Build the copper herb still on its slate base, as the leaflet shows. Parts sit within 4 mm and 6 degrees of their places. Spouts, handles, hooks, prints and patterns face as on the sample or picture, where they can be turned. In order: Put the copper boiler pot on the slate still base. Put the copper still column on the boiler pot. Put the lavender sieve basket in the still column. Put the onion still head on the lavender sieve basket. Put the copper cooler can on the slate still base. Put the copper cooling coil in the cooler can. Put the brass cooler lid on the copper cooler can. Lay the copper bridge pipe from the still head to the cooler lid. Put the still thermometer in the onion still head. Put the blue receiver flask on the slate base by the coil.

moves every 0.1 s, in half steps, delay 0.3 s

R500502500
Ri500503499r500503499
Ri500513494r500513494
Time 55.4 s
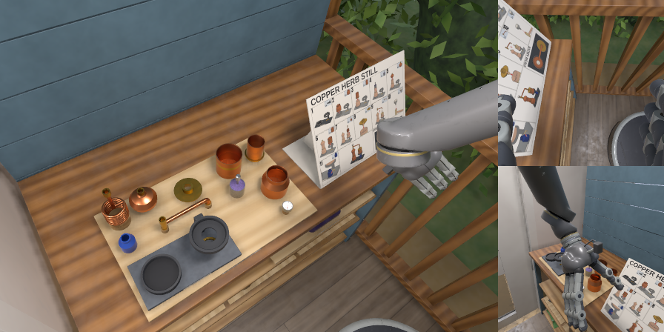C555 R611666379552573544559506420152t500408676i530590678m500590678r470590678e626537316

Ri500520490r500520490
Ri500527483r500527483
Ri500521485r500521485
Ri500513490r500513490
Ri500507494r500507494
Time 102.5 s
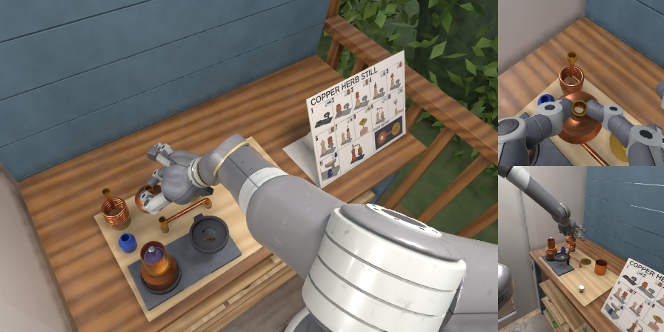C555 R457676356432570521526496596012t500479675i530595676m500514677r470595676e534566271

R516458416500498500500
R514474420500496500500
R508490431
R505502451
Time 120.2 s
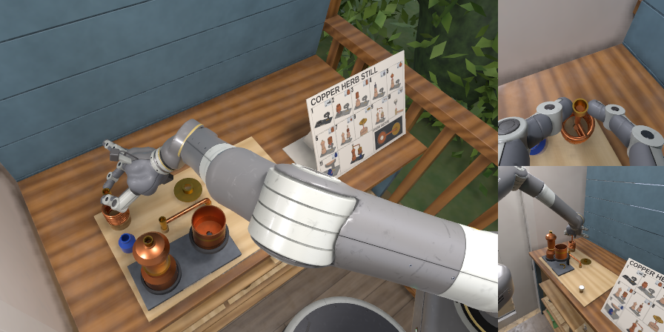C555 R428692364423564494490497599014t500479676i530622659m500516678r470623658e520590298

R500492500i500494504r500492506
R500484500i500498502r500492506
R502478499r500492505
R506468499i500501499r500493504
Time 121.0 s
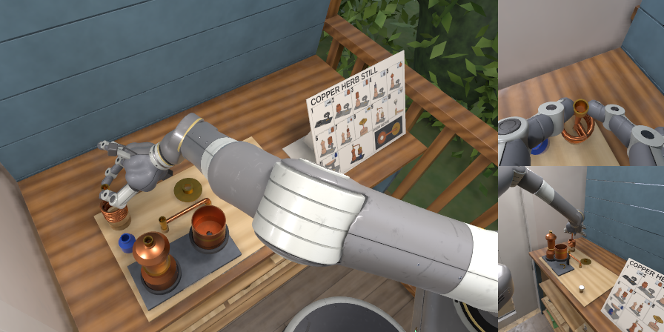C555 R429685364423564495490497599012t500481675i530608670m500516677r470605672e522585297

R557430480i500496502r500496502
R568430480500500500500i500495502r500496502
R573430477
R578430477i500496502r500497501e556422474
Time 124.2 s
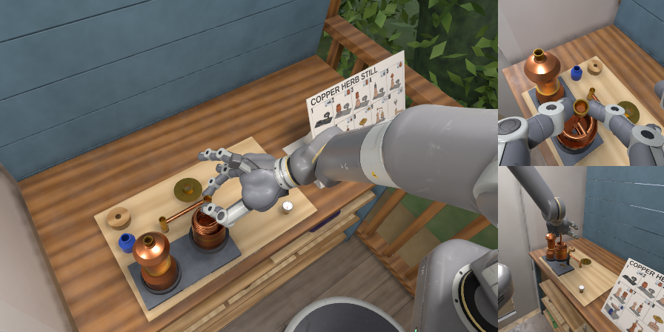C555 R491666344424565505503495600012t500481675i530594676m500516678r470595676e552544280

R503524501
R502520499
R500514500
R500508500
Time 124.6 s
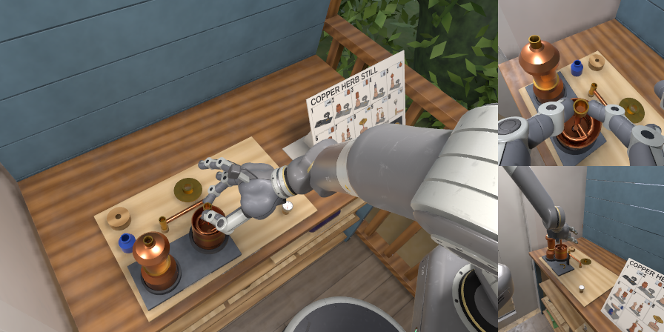C555 R491672344424565505503495600012t500481675i530594676m500516678r470595676e547548281

hold
hold
hold
Rt500509497m500485494
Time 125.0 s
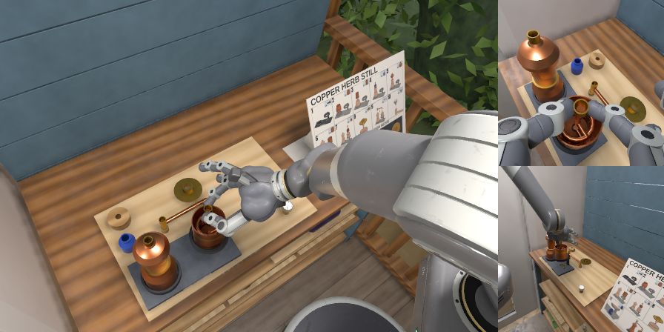C555 R491674344424565505503495600012t500481675i530594676m500516677r470595676e544551281

Rt500499500m500499500
Rt500498500m500501500
Rt500497500m500502500
Rt500497500m500503500
Rt500494500i500509496m500507500r500509496
Ri500519490r500519490
Ri500520488r500522486
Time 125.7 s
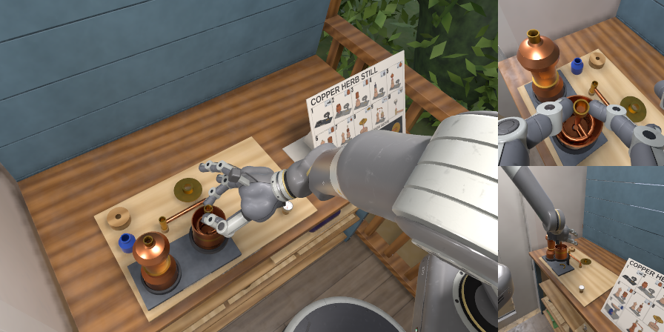C555 R491674344424565505503495600017t500478675i530594676m500519678r470595676e544551281

Ri500516489r500517488
Ri500512490r500510492
R504496500i500509493r500507494
R510482502
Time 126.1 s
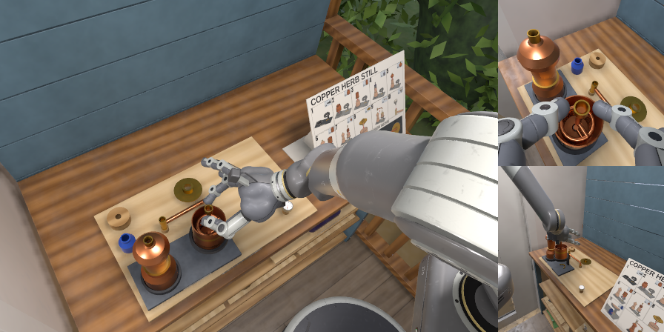C555 R491674344424565505503495600029t500473675i530613666m500525678r470614665e544551281

R512466505499502498500i500503498r500503497
R511454513498506496500
R496454529496512493500
R475464553495522485500e528482484
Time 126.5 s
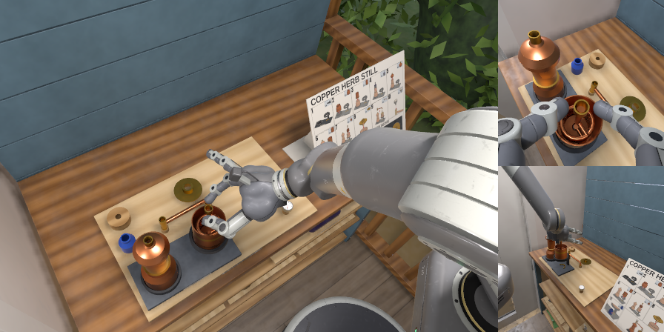C555 R493672345425565505503495600029t500473675i530624657m500525678r470623658e549547281

R458490568493526481500t500491501m500509500
R452520575496526482500t500490501
R455546576496526484500m500508500
R461562571496522487500
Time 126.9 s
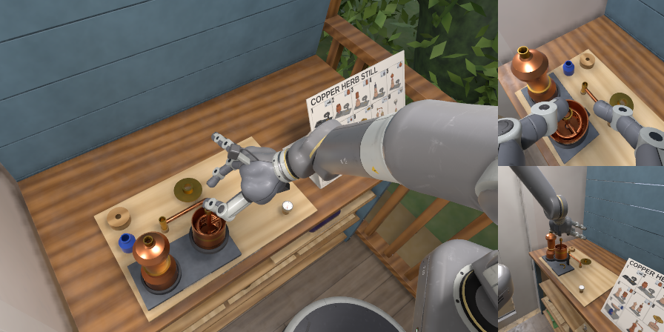C555 R490663353431571512515498599030t500473675i530624657m500526678r470624657e554543279

R467574563496520488500t500498500
R470580557496518488500
R475586553497516490500
R481588547497516490500
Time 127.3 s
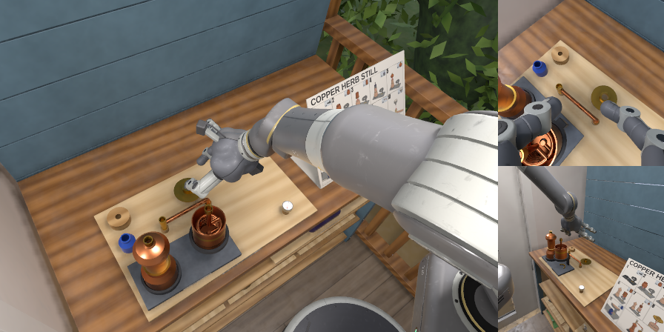C555 R481673369443579519532500595048t500464676i530624657m500535678r470624657e539557283

R486592543498514492500
R487596538499512494500
R492596533499510494500e462582523
R495592527500508496500e469578518
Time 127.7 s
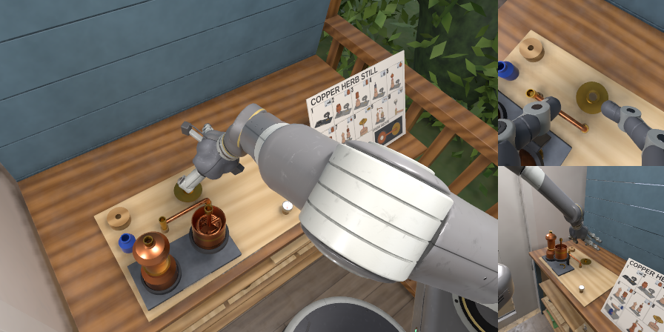C555 R476691380452584523543499590049t500463676i530624657m500535678r470624657e527574290

R495576518501504497500
R496556509500502500500
R497532504
R498514501
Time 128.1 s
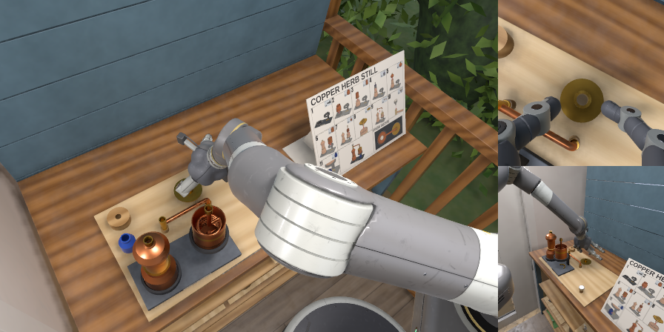C555 R474711388457587526549498587049t500463676i530624657m500535678r470624657e520590296

hold
hold
hold
R499518503
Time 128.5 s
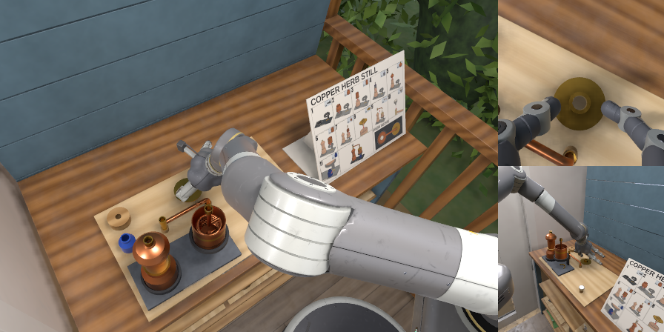C555 R473716388457587526550498587049t500463676i530624657m500535678r470624657e520593297

R496534504
R494538505
R496530504
R496516502
R500506500
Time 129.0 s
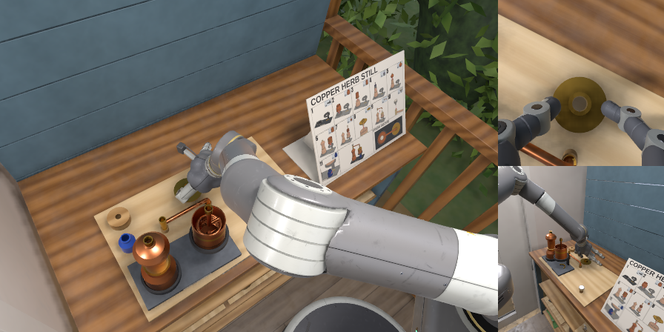C555 R473721389457587526550498587049t500463676i530624657m500535678r470624657e519597298

hold
hold
Rt500505500m500496500
Rt500506500m500495500
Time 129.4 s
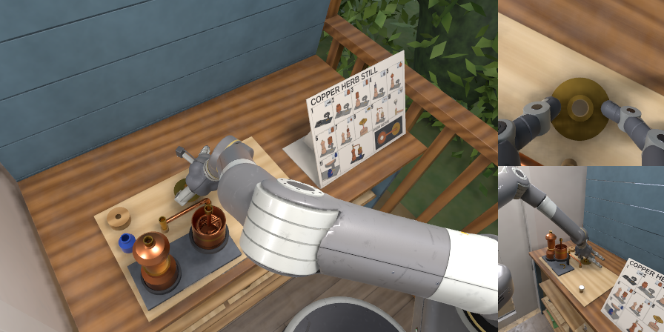C555 R472723389457587526550498587049t500463676i530624657m500535678r470624657e518599299

Rm500495500
Rt500506500m500495500
Rt500506500m500495500
Rt500506500m500495500
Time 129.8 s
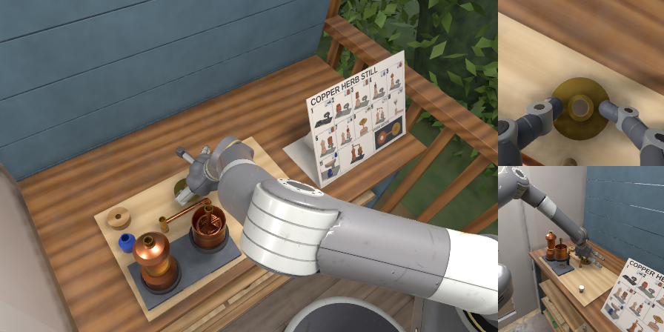C555 R472723389457587526550498587040t500468676i530624657m500531678r470624657e518599299

Rt500506500m500495500
Rt500506500m500495500
Rt500504498m500494498r500500501
Rt500510496i500497503m500483494r500495505
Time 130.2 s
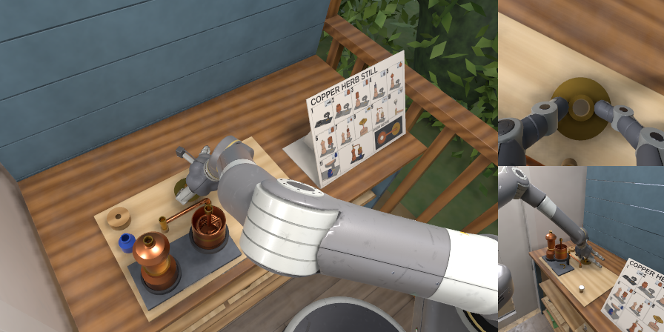C555 R472723389457587526550498587028t500474676i530624657m500526679r470624657e518599299

Rt500517493i500493506m500473489r500493506
Rt500514495i500491508m500479492r500491508
R500498500t500508497i500492506m500488496r500492506
R500486500i500491506r500492506
R502470499i500494504r500492506
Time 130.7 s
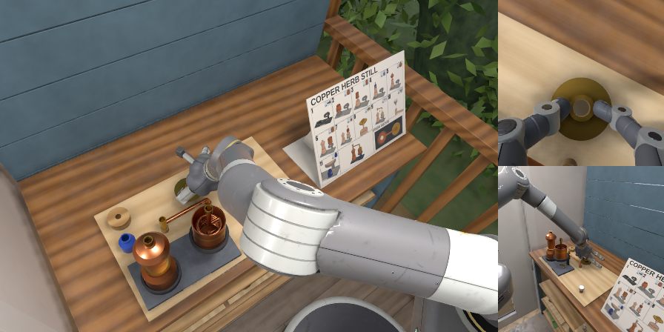C555 R472723389457587526550498587025t500476676i530620661m500524678r470619662e518599299

R509446496500496500500r500492505
R515424490500494500500t500509497i500502499m500486495r500495503
R519412484499494498500t500511496m500483494e523426475
R520408477499494498500t500513496m500480493r500496502
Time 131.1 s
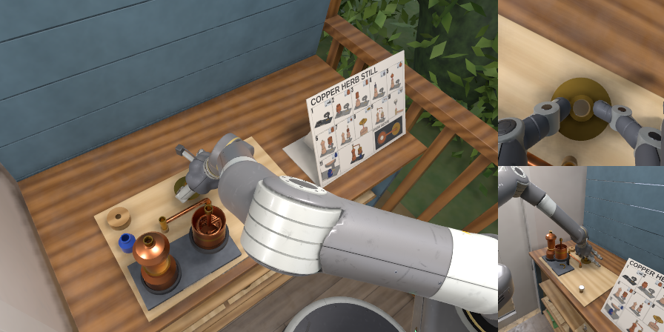C555 R473719389457587526549498587026t500475676i530605672m500524678r470610669e520593298

R522408473500492500500t500515494m500477491
R524408468500492500500t500516494m500475490r500495502
R526410462499494498500t500518493m500472488r500496502
R526412458499494498500r500495502
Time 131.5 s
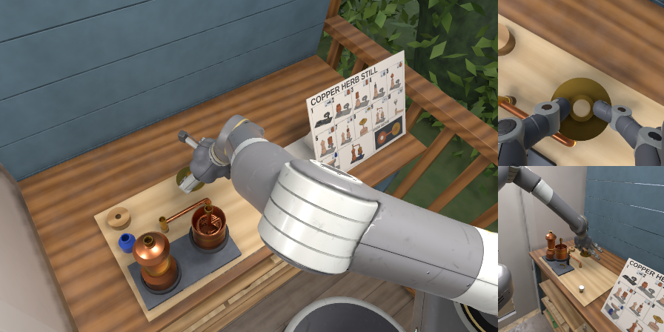C555 R476702386456587524546498589025t500475676i530607671m500524678r470605672e524581293

R527418451497494499500r500495502e554426460
R525420447498492501500e558430455
R524422441500490500500
R522428436499490498500
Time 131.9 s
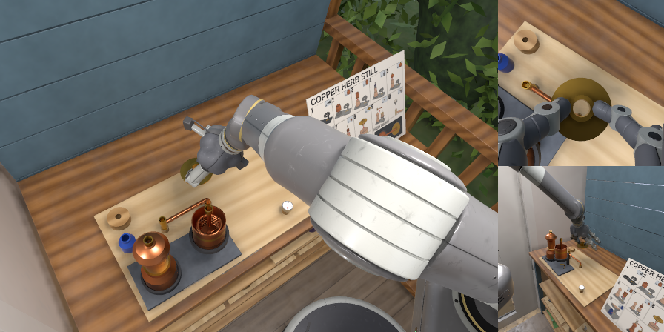C555 R482679377455587522541498591025t500476675i530607671m500524677r470598675e537559284

R520438428499488498500
R518452420499484498500
R515480417499484498500
R514506424500486500500
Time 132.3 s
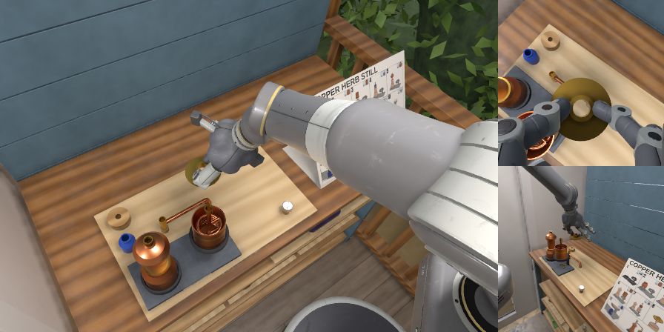C555 R488663363454587519534498594025t500476675i530607671m500524677r470596676e552544275

R509524446498490501500
R504526471497494499500
R502518490
R501508497500498500500
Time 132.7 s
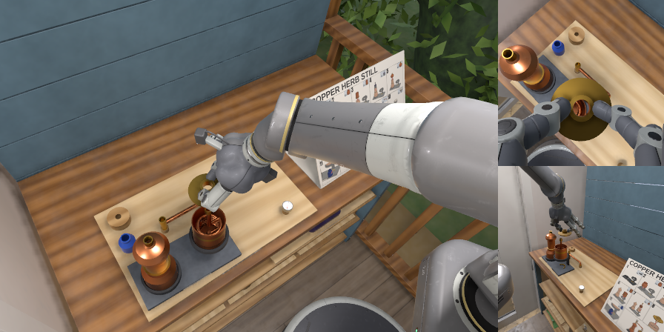C555 R491659346452586514524498597025t500476675i530607671m500524677r470596676e563538270

hold
hold
R500510500
R499518498
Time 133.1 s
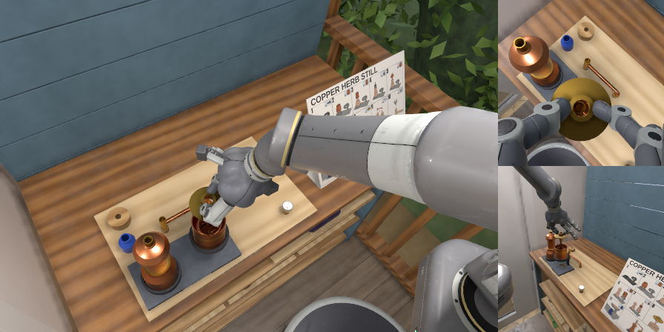C555 R491662344452587513522498598025t500476675i530607671m500524677r470596676e562538271

R499522498
R499522498
R502520499
R502520499e485512496
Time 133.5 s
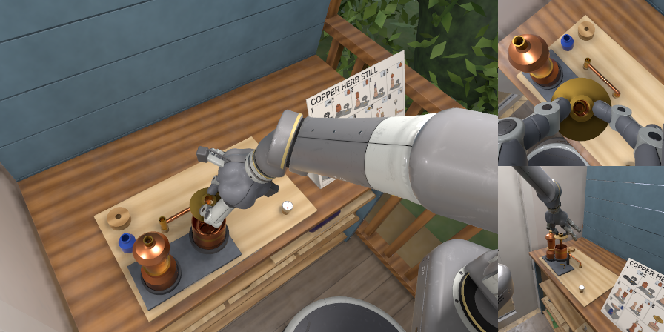C555 R491665344452587513522498598025t500476675i530607671m500524677r470596676e560540271

R500522500
R500526500
R500534500
R503542501
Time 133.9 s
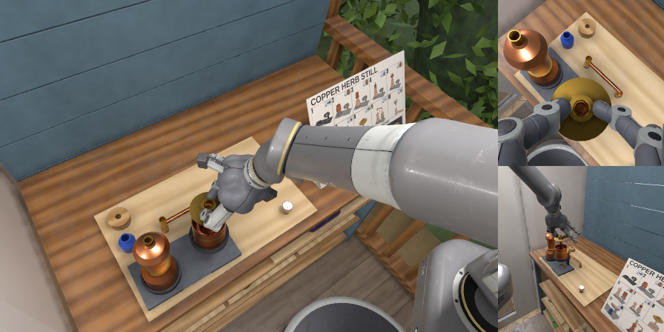C555 R491669344452587513522498598025t500476675i530607671m500524677r470596676e556543271

R500540500
R500532500
R500522500
R502516499
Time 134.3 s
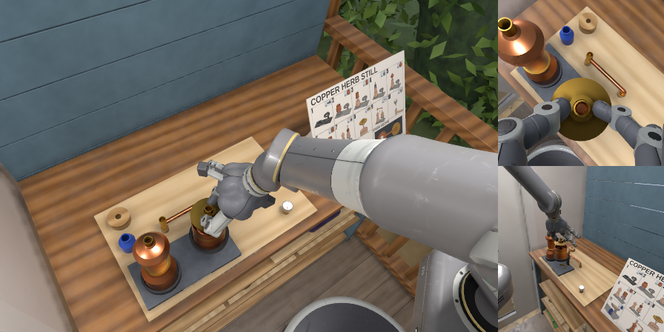C555 R491677344452587513522498598025t500476675i530607671m500524677r470596676e550547271

R502510499
hold
hold
R500502500t500514495m500479492
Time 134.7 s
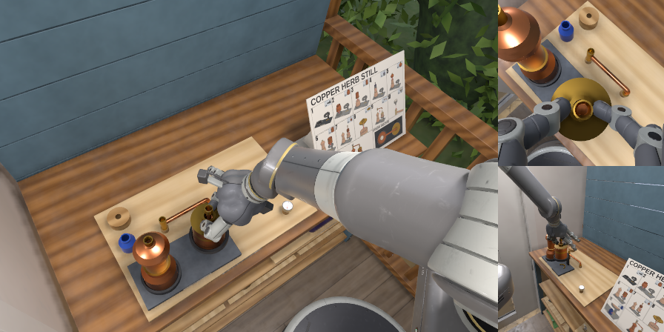C555 R491681344452587513522498598025t500476675i530607671m500524677r470596676e547550271

Rt500505499m500493498
Rt500499500m500501500
Rt500498500m500502500
Rt500497500m500502500
Rt500496500m500503500
Rt500491500i500508494m500506500r500514493
Rt500491500i500507495m500504500r500520489
Rt500492500i500513490m500503500r500519488
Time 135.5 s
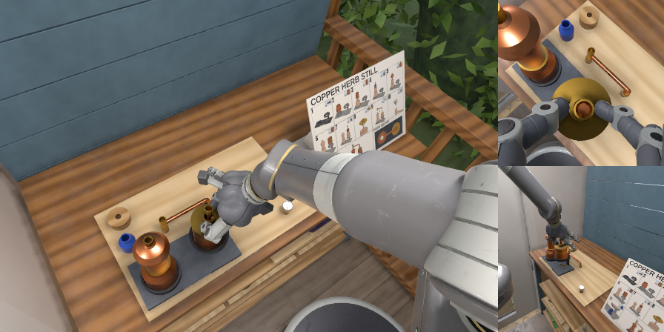C555 R491681344452587513522498598031t500473676i530607671m500527678r470596676e547550271

Rt500494500r500513490
R500500500i500506495r500510492
R504488500i500505495r500507494
R508470498t500502500i500505496r500504496
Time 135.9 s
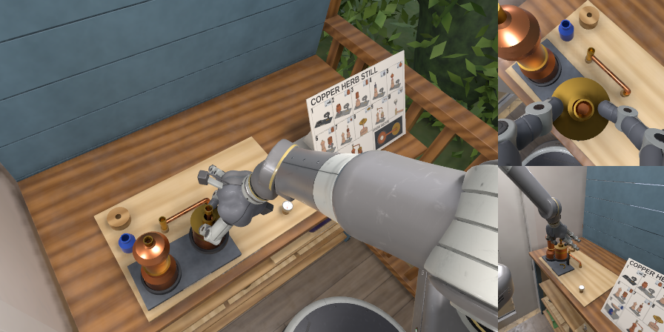C555 R491681344452587513522498598044t500464676i530616664m500532678r470615665e547550271

R513454496t500503500i500505496r500502498
R513444496t500504500i500506495m500496500
R503446501497494495500t500510500m500495500
R487452509498488487500t500505500m500495500
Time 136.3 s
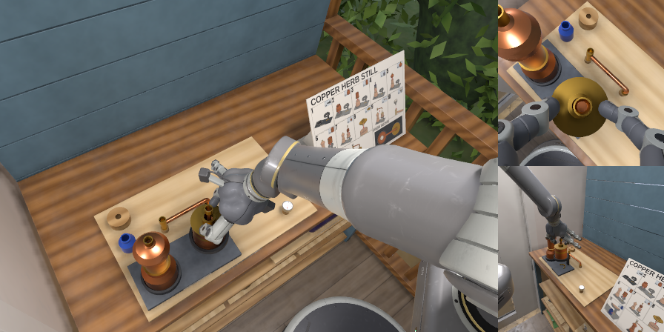C555 R492676344452587513522498598046t500463676i530620662m500532678r470623658e553545271

R467466519499480480500t500505500m500495500e483512497
R454482520499474476500t500501500m500498500
R452498524497474472500t500508498i500499501m500489497r500496504
R453508528497474472500t500502499i500501499m500496499r500500501
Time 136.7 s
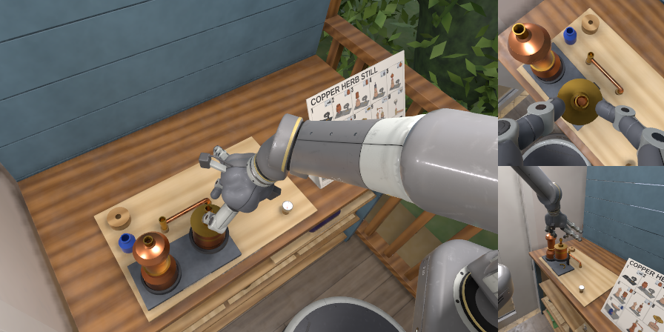C555 R492665344456589509516498599034t500470676i530624658m500527678r470625657e558541272

R457518530498474474500t500508498i500498502m500489497r500496504
R459528529498472474500t500499501i500501499m500505502r500501499
R461538529498472474500r500502498
R461544529498474474500m500507502
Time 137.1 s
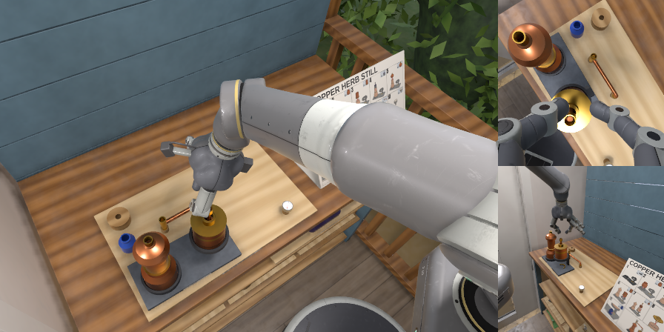C555 R482664350474597501495498600022t500474675i530623658m500520676r470624658e544552277

R465550529498474474500i500502498r500503497
R467554528499474476500
R469562527499474476500i500503497r500503497
R472570525499474476500
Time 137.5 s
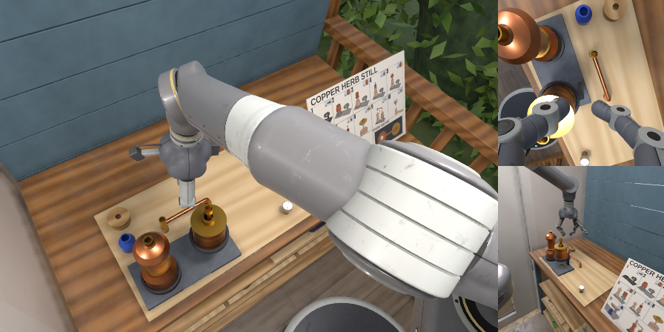C555 R473672356495600496475503597027t500474675i530623659m500524678r470622659e530568287

R476578523499474476500r500504496e461606553
R479582521499474476500e470610553
R485584519497474477500e482612554
R490582516496476479500
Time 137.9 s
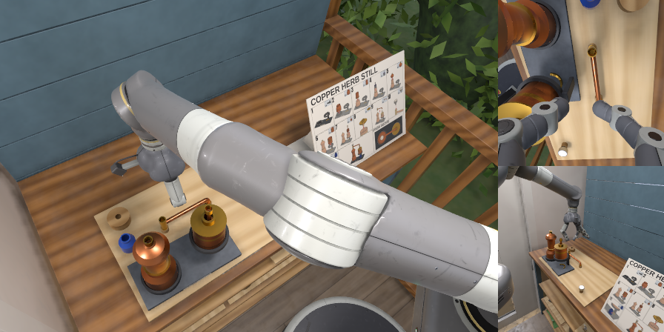C555 R468686362516599496457511590028t500473676i530622659m500524678r470622659e521589299

R496568511500486487500
R500546504501494497500
R500520500501498502500
hold
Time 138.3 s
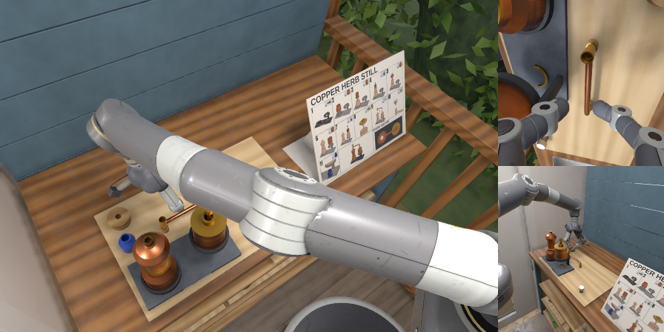C555 R466704366534594498445521581028t500473676i530622659m500524678r470622659e518613311

R498502501
R500502500
hold
R500502500
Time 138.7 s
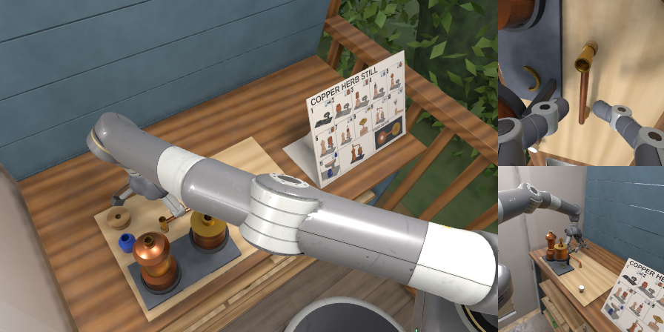C555 R466708366534594500444521580028t500473676i530622659m500524678r470622659e518614311

R502516499
R504530500
R506540499
R506544499
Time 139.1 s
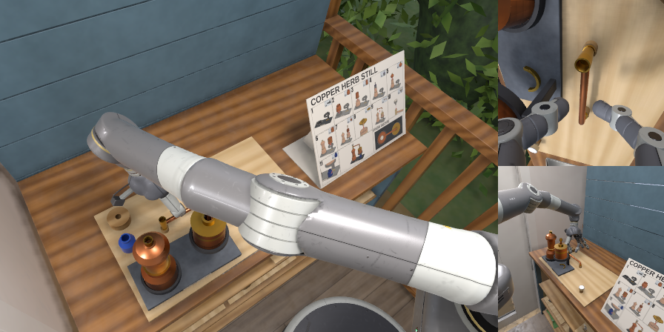C555 R466708366534594500444521580028t500473676i530622659m500524678r470622659e518614311

R506540499
R504528500
R503514501
hold
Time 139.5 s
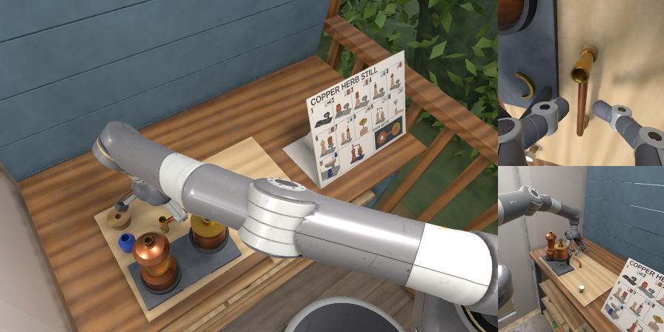C555 R467717365534594499444521580028t500473676i530622659m500524678r470622659e518618311

hold
hold
Rt500504500i500502498m500495500r500503498
hold
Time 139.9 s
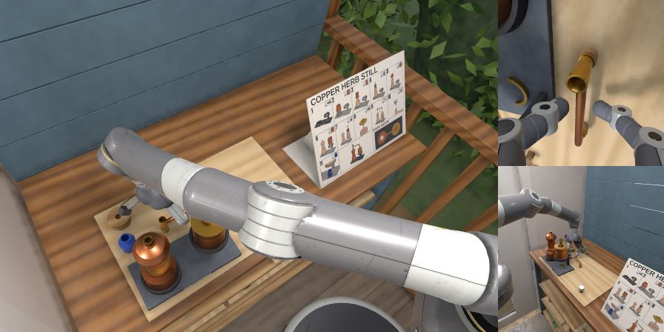C555 R467719366534594500444521580028t500473676i530622659m500524678r470622659e518619311

Rt500504500m500495500
Rt500504500m500495500
Rt500504500m500495500
Rt500504500m500495500
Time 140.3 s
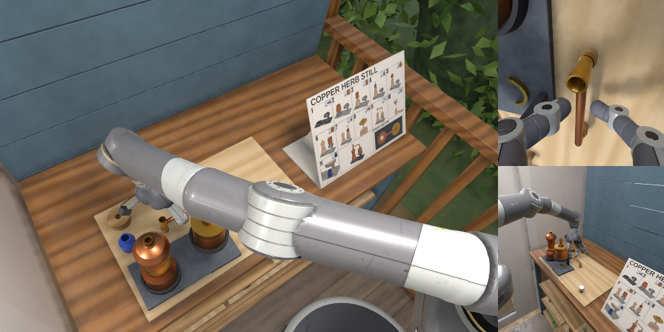C555 R467719366534594500444521580020t500477676i530622660m500520678r470624657e518619311

Rt500504500m500495500
Rt500504500m500495500
Rt500501500m500499499
Rt500506497i500502498m500489495r500497502
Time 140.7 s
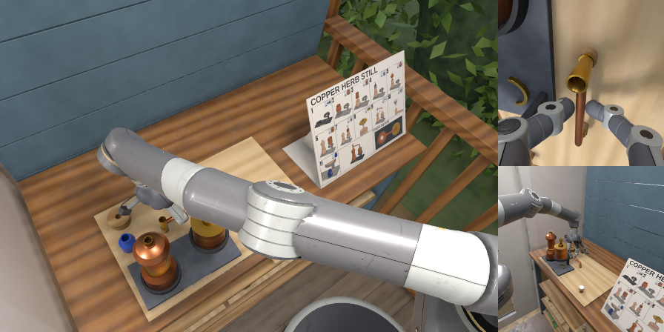C555 R467719366534594500444521580010t500481676i530621660m500515678r470625657e518619311

Rt500513495i500498501m500479490r500493506
Rt500518492i500494504m500472486r500492506
R500496500i500493505r500492506
R500484500t500518492i500495503m500473486r500492506
R499468498i500498501r500492505
